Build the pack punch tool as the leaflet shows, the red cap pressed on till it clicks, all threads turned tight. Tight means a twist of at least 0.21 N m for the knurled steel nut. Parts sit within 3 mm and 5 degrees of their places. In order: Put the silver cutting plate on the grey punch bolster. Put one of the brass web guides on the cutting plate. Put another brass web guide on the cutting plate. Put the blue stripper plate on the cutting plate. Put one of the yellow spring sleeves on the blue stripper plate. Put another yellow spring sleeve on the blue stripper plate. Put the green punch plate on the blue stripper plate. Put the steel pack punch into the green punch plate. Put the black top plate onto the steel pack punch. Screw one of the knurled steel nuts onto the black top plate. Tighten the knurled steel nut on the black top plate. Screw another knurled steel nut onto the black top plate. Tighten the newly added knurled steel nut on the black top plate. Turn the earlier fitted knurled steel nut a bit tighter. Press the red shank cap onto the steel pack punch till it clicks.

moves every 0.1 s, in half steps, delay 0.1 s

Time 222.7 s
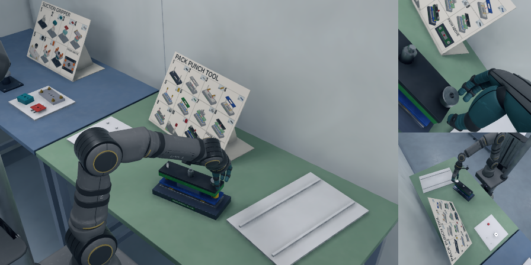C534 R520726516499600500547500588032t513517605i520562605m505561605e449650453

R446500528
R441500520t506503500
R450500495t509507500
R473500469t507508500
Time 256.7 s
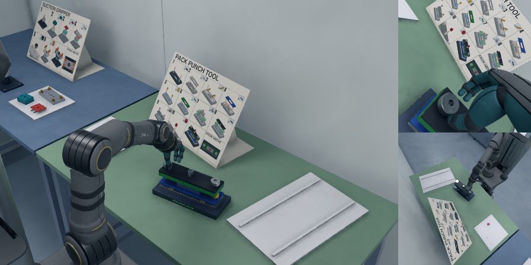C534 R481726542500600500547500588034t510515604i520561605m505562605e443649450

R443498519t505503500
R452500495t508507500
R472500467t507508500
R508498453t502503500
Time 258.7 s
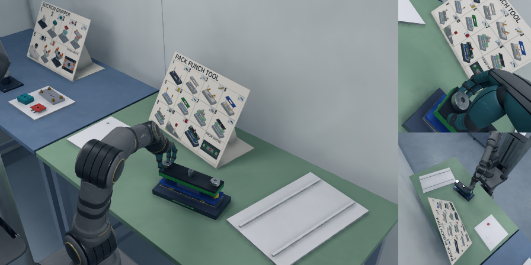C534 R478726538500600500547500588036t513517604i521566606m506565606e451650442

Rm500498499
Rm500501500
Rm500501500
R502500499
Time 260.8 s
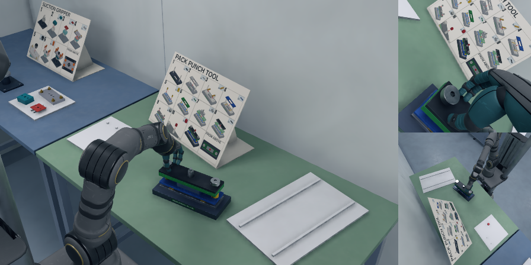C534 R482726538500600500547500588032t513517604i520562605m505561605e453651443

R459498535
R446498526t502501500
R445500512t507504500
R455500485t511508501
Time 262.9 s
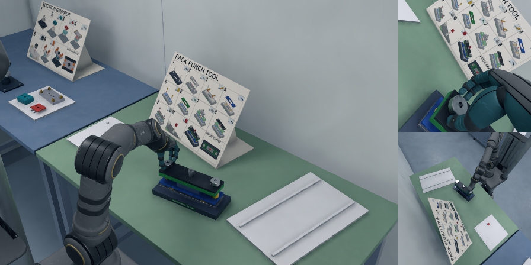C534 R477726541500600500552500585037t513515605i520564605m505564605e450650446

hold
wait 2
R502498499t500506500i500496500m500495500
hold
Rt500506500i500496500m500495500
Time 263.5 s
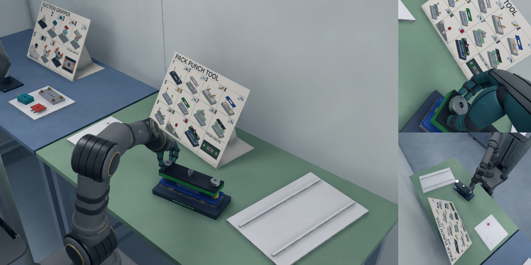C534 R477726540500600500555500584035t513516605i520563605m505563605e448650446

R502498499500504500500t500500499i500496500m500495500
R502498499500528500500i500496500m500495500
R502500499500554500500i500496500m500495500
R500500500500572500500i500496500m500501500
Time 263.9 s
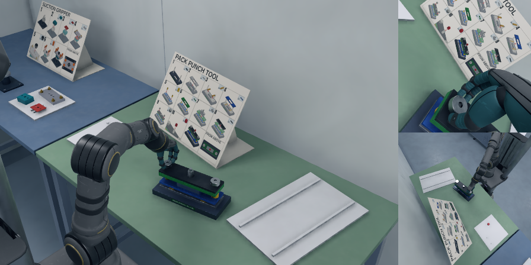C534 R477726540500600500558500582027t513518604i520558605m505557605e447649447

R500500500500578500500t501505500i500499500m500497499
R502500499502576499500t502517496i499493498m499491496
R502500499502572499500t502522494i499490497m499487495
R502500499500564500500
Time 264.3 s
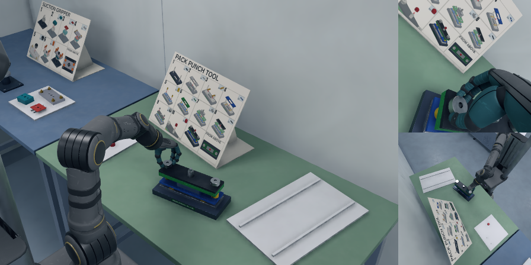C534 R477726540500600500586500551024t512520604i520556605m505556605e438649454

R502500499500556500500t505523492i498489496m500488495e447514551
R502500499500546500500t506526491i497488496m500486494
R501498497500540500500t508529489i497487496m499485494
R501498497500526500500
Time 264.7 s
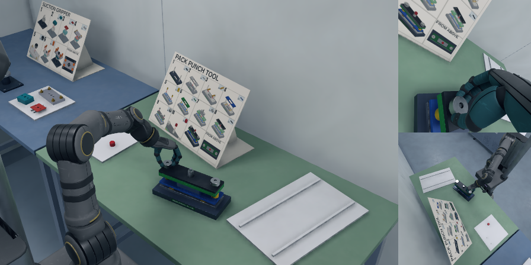C534 R477726540500600501598500520022t509521604i520555605m506556605e430651462

Rm499484493
Rt509528489i498487495
hold
R502500499
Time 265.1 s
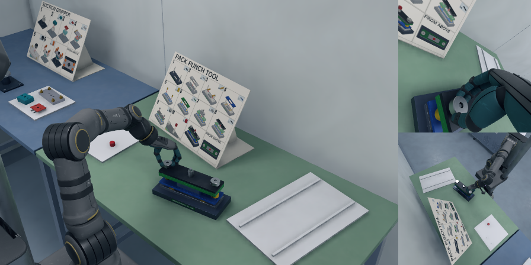C534 R477726540500600501600500509022t509521604i520555605m507556605e427652465

Rt510529489
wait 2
Rt505515496i499493498m498492497
Rt499500500i500499500m500499500
Rt500499500i500501500m500501500
Rt500499500i500502500m501501500
Rt501499500i500502500m500502500
R502498499t501498500i500503500m500502500
Rt502494500i499507500m500507499
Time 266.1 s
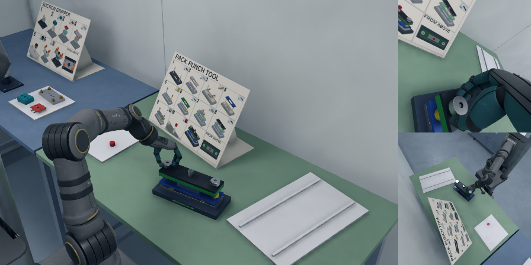C534 R477726540500600500600500509027t509519604i521558605m507559606e427652465

Rt503495500i499505500m499506499
Rt503497500
Ri500501500m499501500
R502500499500478500500
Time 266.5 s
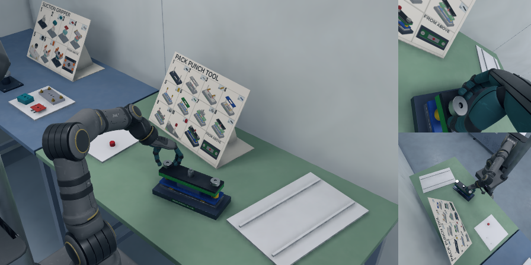C534 R477726540500600500600500508037t512514604i520563605m506565605e427652465

R502500499500438500500
R502500499500400500500
R501500497500378500500
R501500497500394500500
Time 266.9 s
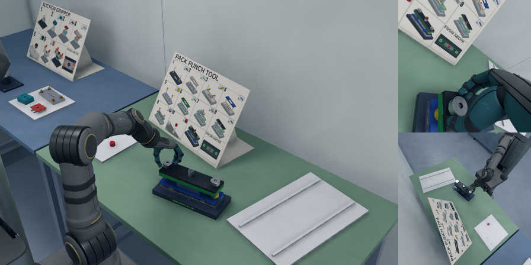C534 R477726540500600500591500542038t512514604i520564605m506565605e433650459

R502500499500432500500
hold
hold
hold
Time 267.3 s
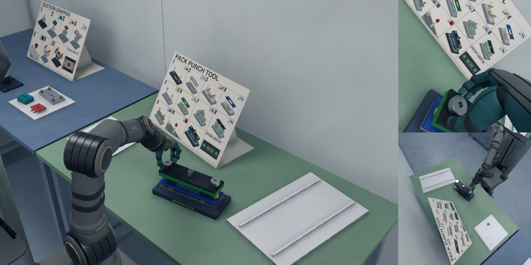C534 R477726540500600500568500574038t512514604i520564605m506565605e443649449

hold
Rt500503500i500498500m500498500
Rt500505500i500496500m500496500
Ri500496500m500496500
Rt500504500i500496500m500496500
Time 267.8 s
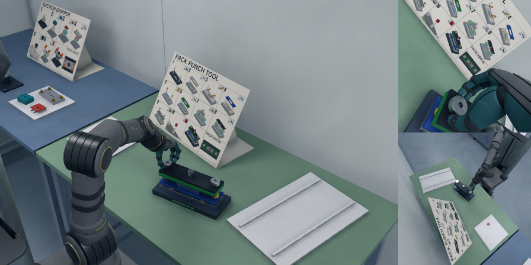C534 R477726540500600500568500574032t512517604i520561605m506562605e443649449

Rt500503500i500496500m500496500
Rt500500501i500496500m500496500
Rt500498500i500496500m500496500
Ri500501500m500496500
R499500498t501502500i499500500m499500500
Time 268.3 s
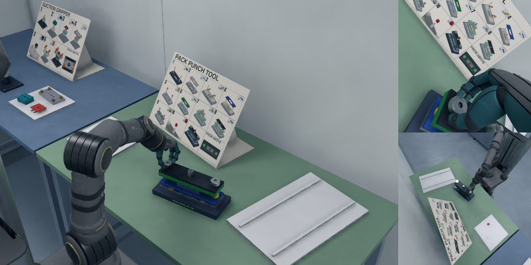C534 R477726540500600500568500574027t512517604i521557605m506557605e443649449

Rt501514497i499494498m499495498
Rt502524494i498489497m499491496
Rt502519495
R502500499500504500500t502520494i498488497m500490496
R502500499500524500500t503521493
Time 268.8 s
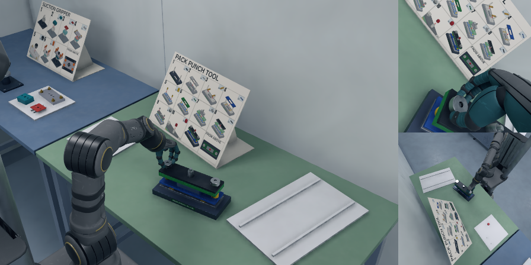C534 R477726540500600500568500574022t512522604i520557605m505556605e444649449

R502498499500548500500m500489496
R502498499500564500500t503523492i498487496
R502500499500566500500t505526490i498485495m499487494
R502500499500560500500t507529488i498484494m499485493
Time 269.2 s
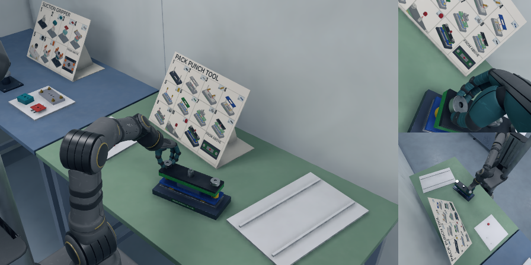C534 R477726540500600500581500559022t509522604i520556605m506556605e440649452

R503500497500554500500t509529488i498485495
R503498497500546500500t510529488e456510540
R503498497500542500500t511529488
R501498497500538500500
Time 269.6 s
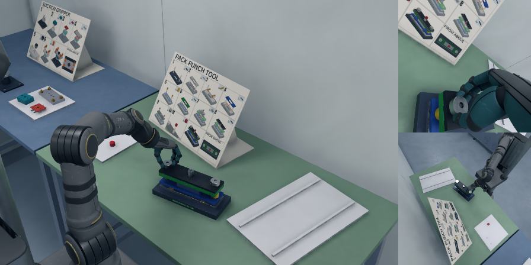C534 R477726540500600500595500530021t507522604i521555605m506557605e433650459

R502498499500536500500t512528489
R502500499500526500500t513528489
Rt514528488
hold
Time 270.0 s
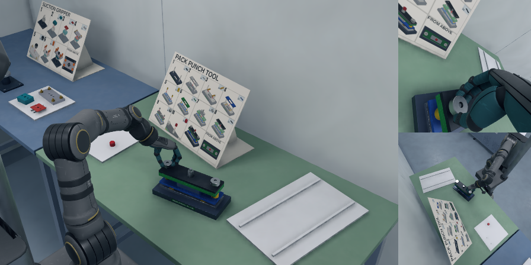C534 R477726540500600500599500511020t506523603i521555605m505556605e427652465

Rt515529488
hold
Rt516529488i496485495
hold
Rt517529487i496484494
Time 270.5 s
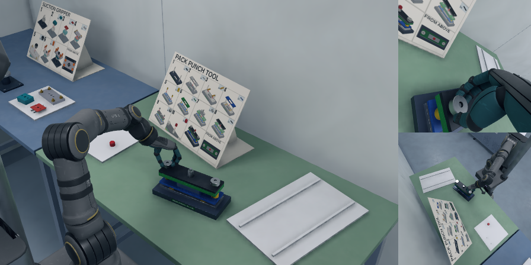C534 R477726540500600500600499509020t507523603i521555605m505556605e427652465

Rt509515496i498492497m500492497
Rt499500500i501500500m501500500
Rt499499500i501500500m500501500
Rt500499500i500501500m500502500
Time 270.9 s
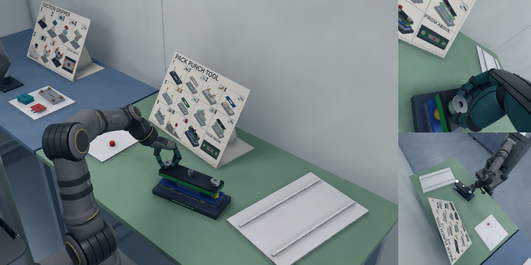C534 R477726540500600500600500509022t507522604i521556605m506556605e427652465

R502498499t501499500i500502500m499502500
Rt501498500i500503500m500503500
Rt503492500i499508500m500507500
Rt505493500i499506500m500505500
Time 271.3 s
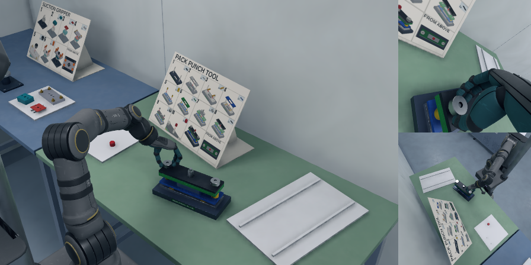C534 R477726540500600500600500508028t506519604i522559605m505560605e427652465

Rt505496500
Ri499501500
R502496499t502498501i499503500m500503500
R504482501
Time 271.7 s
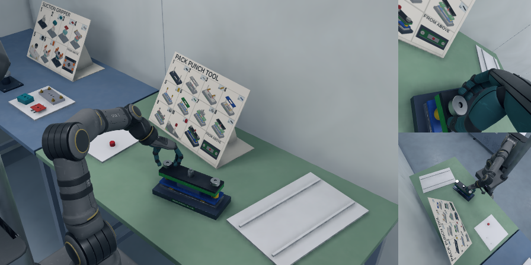C534 R477726540500600500600500508038t512513604i520564605m505564605e427652465

R508462499i500502500
R532444500499498503500
R559438495496496508500
R592446486495494510500t500501500
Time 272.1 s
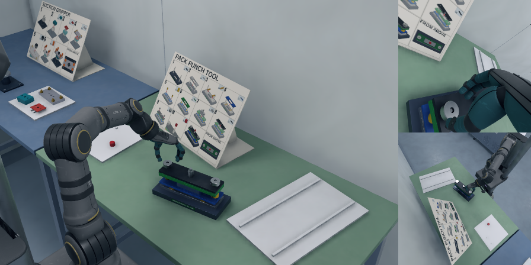C534 R479720540500600500600500509043t512511605i520567605m505567605e428652464

R614460475497492509500
R623478457500490506500
R622494441503488503500
R612512425504488499500
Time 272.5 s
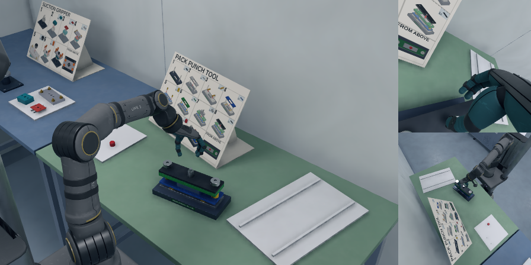C534 R497714536495600498599506514042t512512605i520567605m505567605e433651465

R599526417504488494500
R578536417503490491500
R555538425503492491500
R530528450
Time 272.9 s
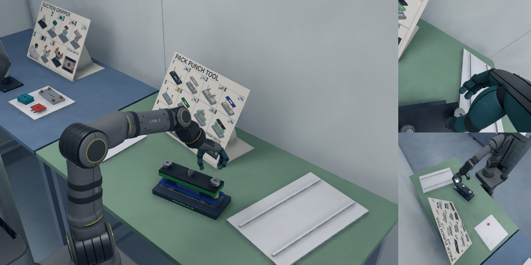C534 R513718523498600500598502520042t512512605i520567605m505567605e439650458

R515516474501498496500
hold
hold
hold
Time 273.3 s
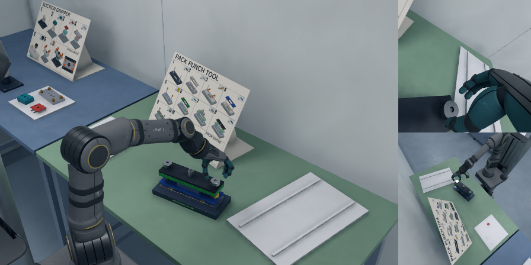C534 R515721518500600500598500522042t512512605i520567605m505567605e441649454

R497512499t500502500i500497500m500498500
R497522499t500504499i500498500
R497530499t501513498i499494499m500495499
R500526500t500502500i500499500m500499500
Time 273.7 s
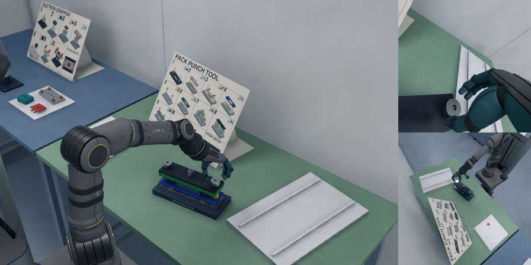C534 R515723518500600500598500522037t513515604i520565605m505565605e441649454

R500520500t500497500
R500512500t500494501m500501501
hold
Rt500499500
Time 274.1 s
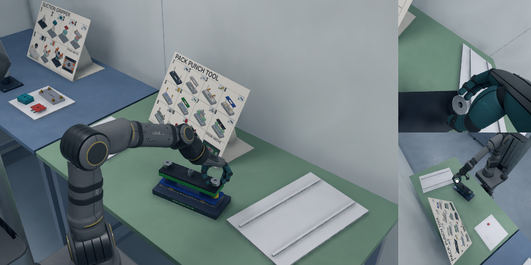C534 R515726518500600500598500521037t513515604i520564605m505565605e440649456

hold
R502500499
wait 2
Rt500505500i500495500m500495500
R502500499
Ri500495500m500495500
Rt500504500i500495500m500495500
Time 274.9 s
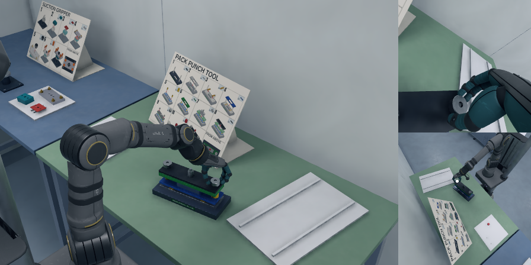C534 R515726518500600500598500522029t513518604i520559605m505560605e440649456

Rt500504500i500495500m500495500
Rt500499500i500499500m500494500
Rt500506499i499497499m500497499
Rt501519495i499491497m500492496
Rt503530489i498485495m499487493
Rt503531488i498485495m499486493
R502500499500514500500t503531487i498484494m499485493
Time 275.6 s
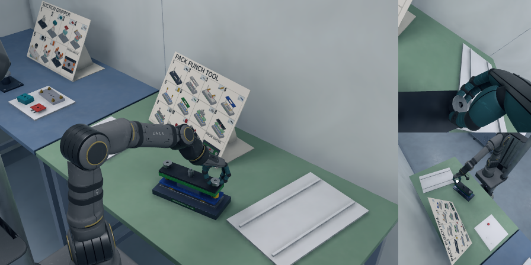C534 R515726518500600500598500522023t513521604i520556605m505556605e440649457

R502500499500540500500m500485494e475510546
R503500501500564500500i497483495
R502500499500576500500i497484495
R502500499500578500500
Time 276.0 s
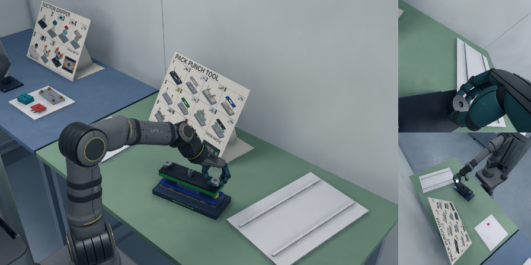C534 R515726518500600500600500505021t511522604i521555605m504556605e437651462

R501500497500574500500
R501500497500568500500t510530488m500484493
R501500497500560500500
R501500497500552500500
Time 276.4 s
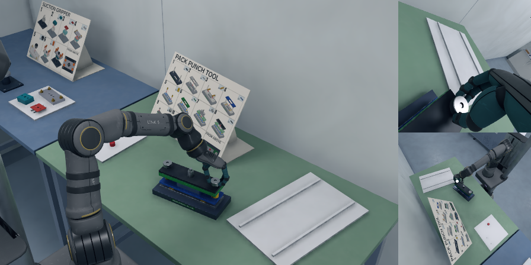C534 R515726518500600500593500463020t507522604i521554605m505556605e433656476

R501500497500544500500t512530488
R501500497500534500500
hold
Rt513531487
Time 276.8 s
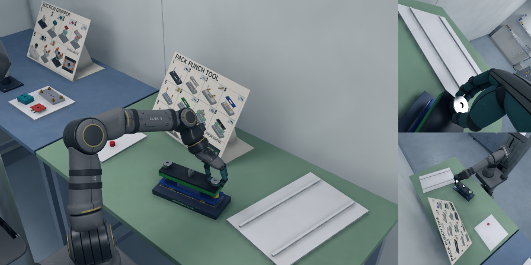C534 R515726518501600500580500440021t508522604i521554605m506556605e433661483

hold
hold
Rt507517496i498492498m499491497
R502502499t499500500i500499500m500499500
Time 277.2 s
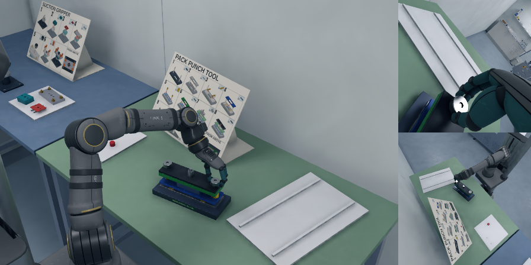C534 R515726518501600500578500437022t509521604i522554605m506556605e433661484

R502500499t499499500i500501500m500501500
Rt500499500i500502500m500502500
Rt501499500i500502500m500502500
Rt501498500i500503500m500503500
Rt503493500i500508500m500507500
Rt503495500i499507500m499505500
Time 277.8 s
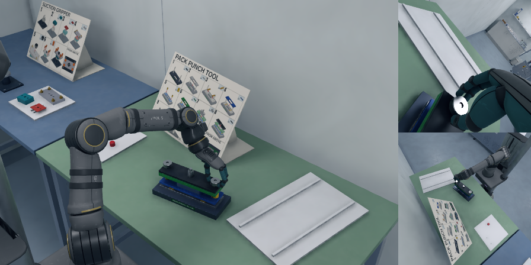C534 R515726518501600500577500437027t508519604i522557605m506559606e433662484

Rt503497500i498505500
Rt502500500
R502498499500478500500i499500500
R501498497500438500500t501500500
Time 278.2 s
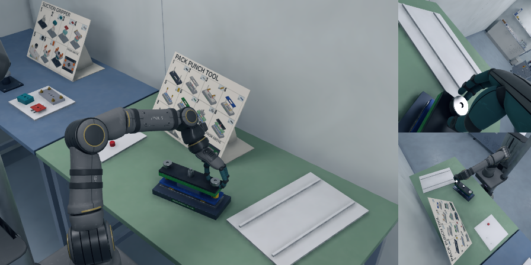C534 R515726518501600500577500437038t511514604i520564605m505564606e433662484

R501498497500400500500t501500500
R499500498500378500500
R500502500500392500500
R500502500500432500500
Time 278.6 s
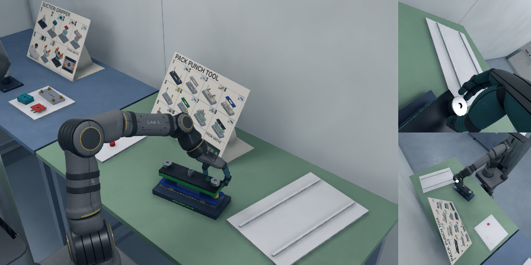C534 R515726518501600500597499476037t512514604i520564605m505564606e434654471

R500500500500470500500
hold
hold
hold
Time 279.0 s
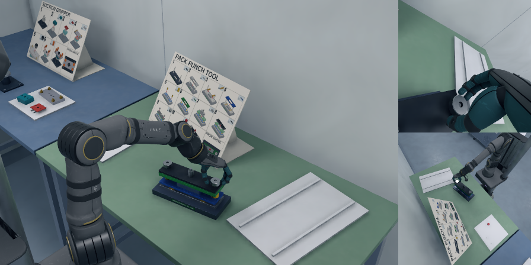C534 R515726518501600500600499506037t512514604i520564605m505564606e437651461

R502500499t500503500i500497500m500496500
R504502501t500505500i500495500m500494500
Ri500495500m500494500
R504500499500504500500t500504500i500494500m500494500
R502500499500524500500t500504500i500494500m500494500
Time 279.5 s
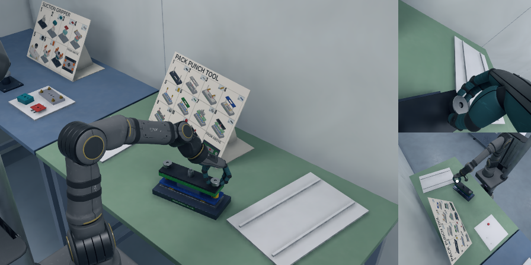C534 R515727518500600500600500506028t512518604i520559605m505558606e437651462

R502500499500548500500t500499500i500494500m500494500
R500500500500564500500t500505499i500497499m500497498
R500500500500566500500t502518495i499492497m500492496
R500500500500560500500t504529490i498488495m499487493
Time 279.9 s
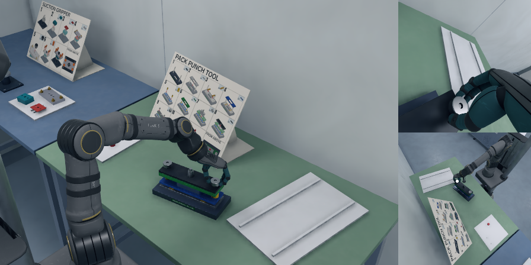C534 R515726518501600500598500481024t511519604i521555605m505556606e435653469

R500500500500552500500t506531488i497485495m499484493
R501500497500546500500t508531488i497485495m499483493
R501498497500542500500
R501498497500540500500t511531488m499483492
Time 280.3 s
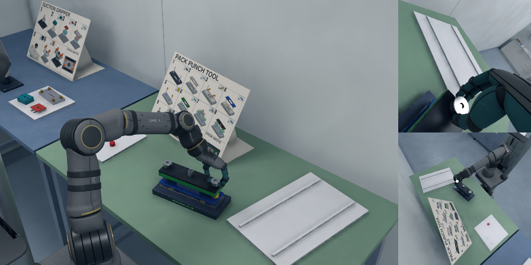C534 R515727518501600500588499453021t507521604i521554605m506556606e433658478

R499500498500536500500t512531488
R499500498501526502500
hold
Rt514531488m497482492
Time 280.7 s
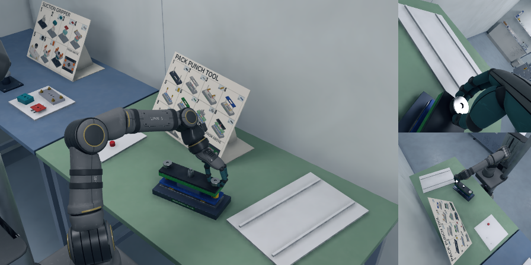C534 R515727518501600500578500437021t507521604i521553605m507556606e433661484

hold
Rt514531487
hold
hold
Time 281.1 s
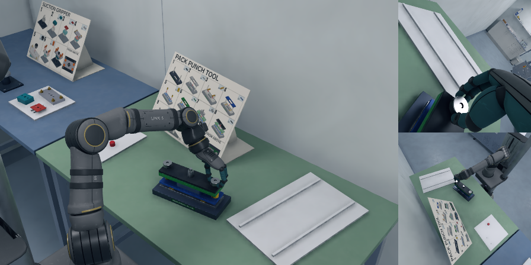C534 R515727518500600500578500437021t509521604i521554605m505555606e434661484

Rt507517496i498492498m500491497
Rt499500500i500499500m500499500
Rt500499500i500501500m500501500
Rt500499500i500501500m500501500
Rt501498500i500502500m500502500
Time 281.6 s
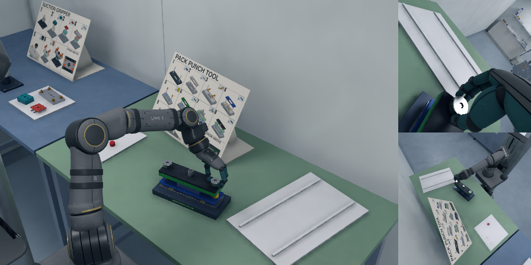C534 R515727518500600500577500437025t508519604i522556606m506557606e434661484

R502498499t501497500i500502500m500502500
Rt502493500i500508499m499508499
Rt503496500i499507499m500506499
Rt503498500i499505500
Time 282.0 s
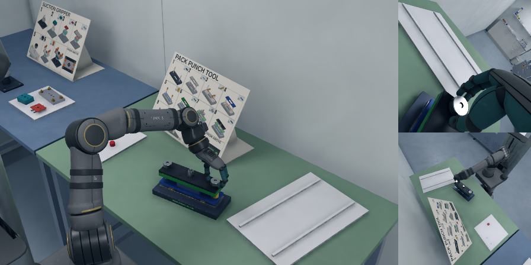C534 R515726518500600500577500436035t510514604i522561605m505562606e434661484

Ri499502500
R502500499500478500500t501501500
R502500499500438500500
R501500497500400500500
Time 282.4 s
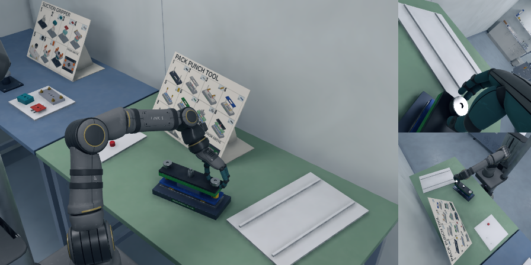C534 R515726518500600500580500440038t512514604i521564605m506565605e434661484

R501500497500378500500
R499500498500392500500
R500502500500430500500
hold
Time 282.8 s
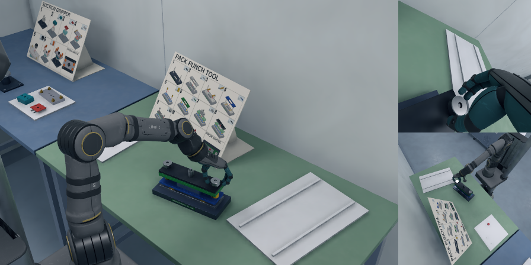C534 R515726518500600500600500499038t512514604i520564605m506565605e436652466

R501500502
hold
hold
Rt501503500i500498500m500497500
Rt501505500i500496500m500495500
